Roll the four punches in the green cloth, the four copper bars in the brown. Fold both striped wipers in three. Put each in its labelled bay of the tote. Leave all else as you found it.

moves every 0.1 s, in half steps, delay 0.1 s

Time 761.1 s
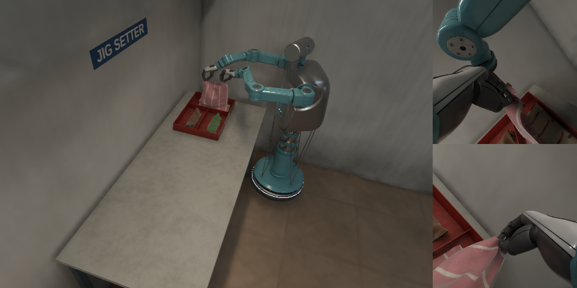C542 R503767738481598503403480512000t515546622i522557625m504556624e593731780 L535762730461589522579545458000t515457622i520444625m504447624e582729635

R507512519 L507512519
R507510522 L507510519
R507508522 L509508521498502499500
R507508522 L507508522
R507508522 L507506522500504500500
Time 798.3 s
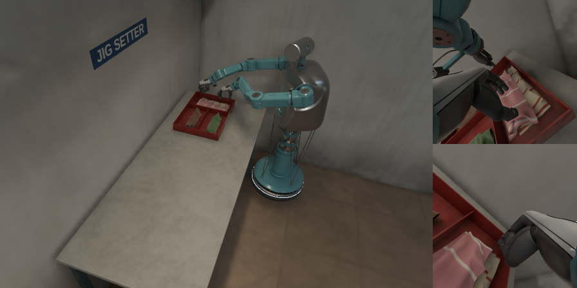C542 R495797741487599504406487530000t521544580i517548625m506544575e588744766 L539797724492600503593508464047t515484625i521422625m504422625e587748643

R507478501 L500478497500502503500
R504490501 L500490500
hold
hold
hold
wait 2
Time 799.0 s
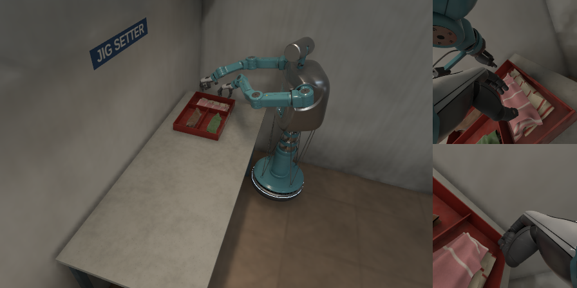C542 R497793741487599505406486530000t521544580i517548625m506544575e589742769 L539793723491599504592510463047t515484625i521422625m504422625e586746641

Rt500500502i500503501
Rt499498518i499517504m499501511
Rt497481538i500534504m498510531
Rt495458540i502544501m498538546
Rt495448524i504539497m499559537
Rt497463506i504528495m500544518
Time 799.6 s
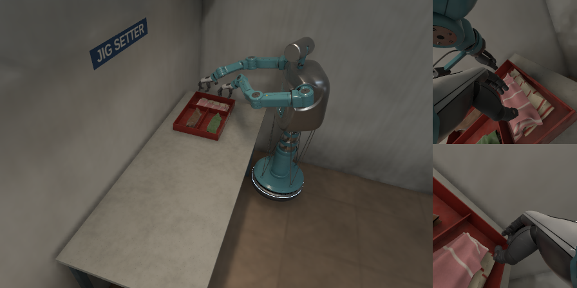C542 R497793741487599505406486530024t518527617i517578629m504554608e589742769 L539793723491599504592510463047t515484625i521422625m504422625e586746641

Rt499482498m500525502
Rt500494498m500511499
Rt500497499
Rm500504500
R502496501 L501496496502500501500t500502500i500498500m500499500
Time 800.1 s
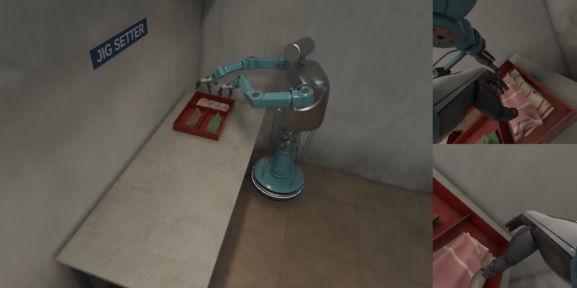C542 R497793741487599505406486530096t515489623i521606624m504605625e589742769 L539793723491599504592510463047t515484625i521422625m504422625e586746641

R506490502499498502500 L502492491
R515478505500498503500 L507482482502498504500t500505500i500495500m500495500
R526464510502498504500 L511468472502498507500t500505500i500495500m500494500e486476464
R536452513502498504500 L514460462502498507500m500496500e481464452
R541450514500498506500 L515458458502496507500t500507500i500493500m500493500e484468449
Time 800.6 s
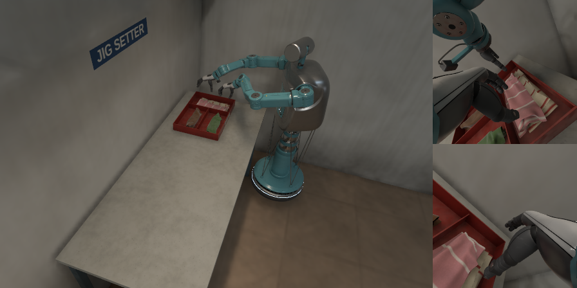C542 R501787742484599505406484529096t515488623i521606624m504606625e591741774 L541788719486599505592515464057t515489625i521417626m504417625e585745636

R544454514 L517462456503496505500t500504500i500496500m500496500
R546456514500498503500 L515462455503496505500t500508500i500492500m500492500
R549460514502496504500e530478548 L518464452502496507500t500504500i500497500m500497500
R553466515502496504500 L521468452502496507500t500508500i500493500m500492500
R556470514502496504500 L519472453502496507500t500504500i500496500m500496500
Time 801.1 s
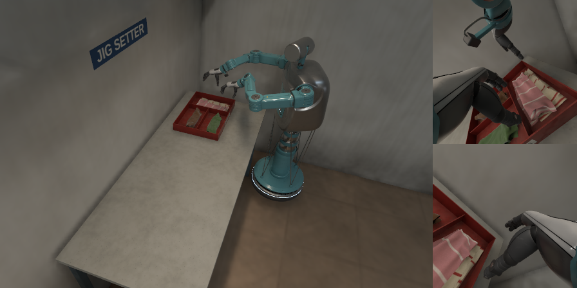C542 R512776746479598505406479526096t515488623i521606624m504606625e598736787 L545778707480598508592522467073t515497625i521409626m504409625e582740623

R558472516500496506500 L518474452500496506500t500507500i500493500m500493500
R559474514500496506500 L518476452500496506500
R559476514502496504500 L519476453502496504500t500505500i500496500m500495500e503488457
R560478513502496504500 L519478453502494504500t500504500i500497500m500496500e504486459
R560480513502496504500 L518480455500494506500
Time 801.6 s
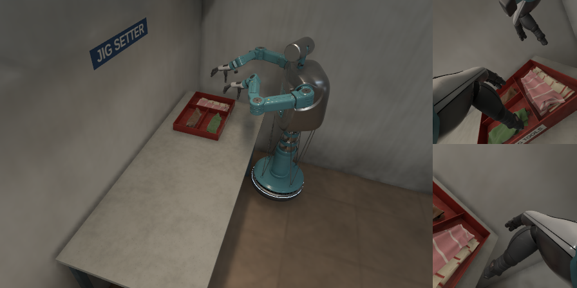C542 R528768750474596506406474523096t515488623i521606624m504606625e608734798 L550771695474596509592527471092t515506625i521400626m504400625e582738611

R560482513502496504500 L520482456500496506500t500502499i500498499m500497500
R560486513500496503500 L520484456502496504500
R563488513500496503500 L517486456502494504500t500503499i500497499m500497500
R565490511502496504500 L517490456500494503500
R565492511502496504500 L518492458499494504500t501503500i500498500m500498500
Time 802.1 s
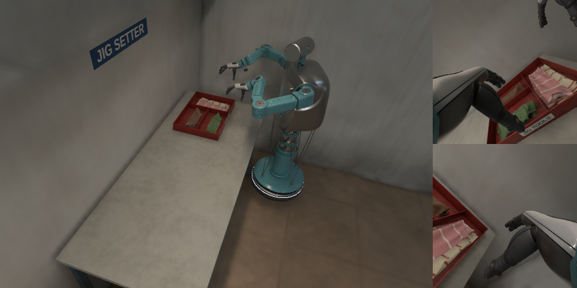C542 R544764753470595505407469519096t515488623i521606624m504606625e621732807 L554767683469595509592532476096t515510623i521396625m504396625e584737601

R565494511502496504500 L518494458499494504500i500499500m500498500e509494465
R556496509500496503500 L516496463500496503500e509492471
R540498506 L511496475
R523500504500498500500 L506500487500498500500
hold
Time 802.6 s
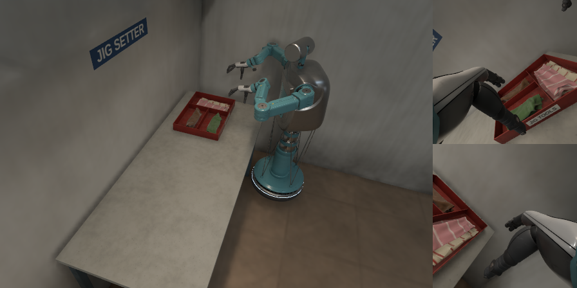C542 R557763755466594505407466516096t515488623i521606624m504606625e633730813 L558765674466594508591535479096t516512623i522395624m504394625e586736593

hold
hold
R497498495
R495498490
R491496479
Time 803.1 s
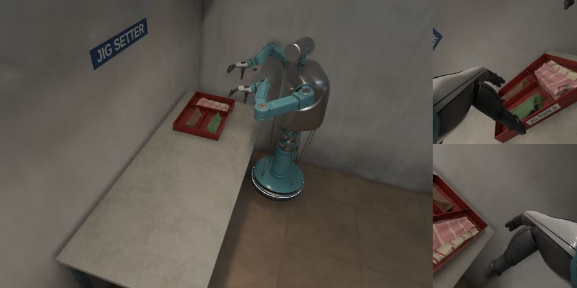C542 R558763755466594505407466516096t515488623i521606624m504606625e634729813 L559766674466594508592534480096t516512623i522395624m504394625e587736592

R488496471
R486494467e453502478 L498500499
R486494467e455500479
R488494465502502501500e453502478
R488496465
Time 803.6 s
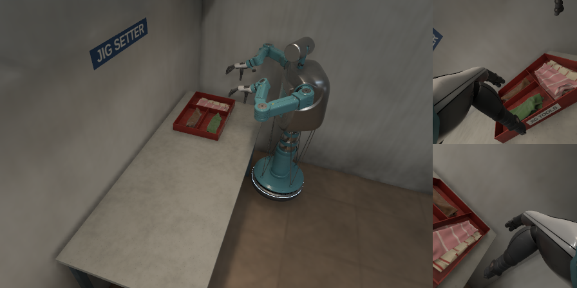C542 R555762747466594505407466516096t515488623i521606624m504606625e625730809 L558766674466594508592534480096t516512623i522395624m504394625e587736592

R485494466
R486496467
R490496475
R495496485
R498498493
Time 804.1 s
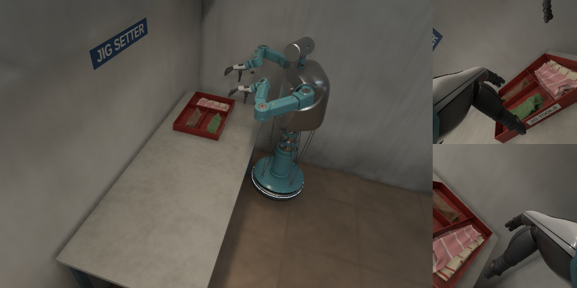C542 R551760740466594506408466516096t515488623i521606624m504606625e614732803 L558766674466594508592534480096t516512623i522395624m504394625e587736592

hold
hold
hold
R500500500
hold
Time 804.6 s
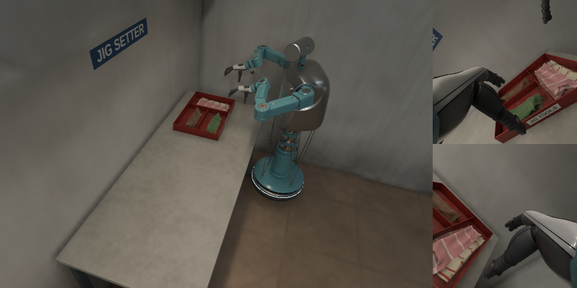C542 R551760739466594506408465516096t515488623i521606624m504606625e613732802 L558766674466594508592534480096t516512623i522395624m504394625e587736592

hold
hold
hold
